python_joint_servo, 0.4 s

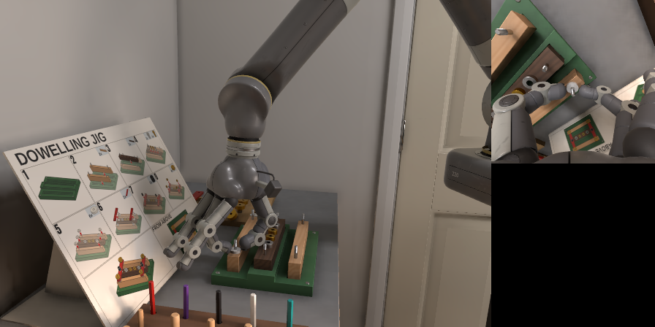R joints -7 37 -13 105 6 42 -48, 616 -23 916, 7 3 -100, 93 36 8, 19, tips 0 -23 158, 30 116 164, 0 20 160, -30 114 166. Torso joints 798. Base. Camera 743 673 1243, -20 -95 -23, -98 20 2
arm.servo_j([-0.122, 0.641, -0.226, 1.835, 0.098, 0.728, -0.845])
arm.gripper.move(0.019)
arm.move_thumb(0.000, -0.023, 0.158)
arm.move_index(0.030, 0.116, 0.164)
arm.move_middle(0.000, 0.020, 0.160)
arm.move_ring(-0.030, 0.114, 0.166)
torso.move(0.798)
base.move(0.000, 0.000, 0.000)

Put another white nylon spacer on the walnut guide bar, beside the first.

arm.servo_j([-0.125, 0.623, -0.231, 1.836, 0.086, 0.747, -0.846])
arm.gripper.move(0.020)
arm.move_index(0.030, 0.124, 0.158)
arm.move_ring(-0.030, 0.121, 0.160)
